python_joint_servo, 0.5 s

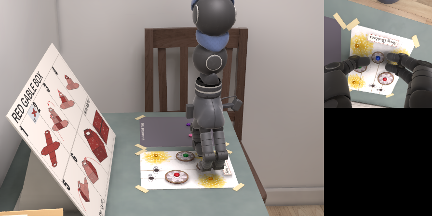R joints -47 126 20 124 -50 3 86, 579 -445 820, 0 0 -100, 50 86 0, 37, tips 0 -31 158, 15 29 160, -15 29 160. Torso joints 640. Base. Camera 1353 212 1426, -63 -66 -42, -73 69 1
arm.servo_j([-0.827, 2.203, 0.355, 2.160, -0.881, 0.052, 1.508])
arm.gripper.move(0.037)
arm.move_thumb(0.000, -0.031, 0.158)
arm.move_index(0.015, 0.029, 0.160)
arm.move_middle(-0.015, 0.029, 0.160)
torso.move(0.640)
base.move(0.000, 0.000, 0.000)

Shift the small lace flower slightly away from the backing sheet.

arm.servo_j([-0.859, 2.207, 0.355, 2.150, -0.861, 0.034, 1.504])
arm.move_thumb(0.000, -0.030, 0.159)
